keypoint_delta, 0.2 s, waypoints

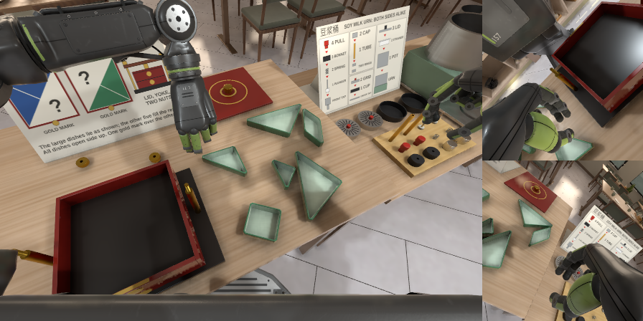R 372 281 277, 0 100 -1, -38 1 93, 29, tips 15 25 124, 24 69 126, 6 68 125, -10 40 66, -21 39 60. L -107 365 308, -2 100 9, -24 -9 97, 17, tips 15 -31 125, 23 -63 125, 6 -63 125, -10 -40 66, -22 -39 60. Base. Head 0 55. Camera 499, 0 82 57, 100 0 0

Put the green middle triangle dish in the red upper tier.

R500500500t500500500i500501499r500500500l500500500 L523515501515499508495500497t500500500i500500500m500500500r500500500l500500500 B500500500
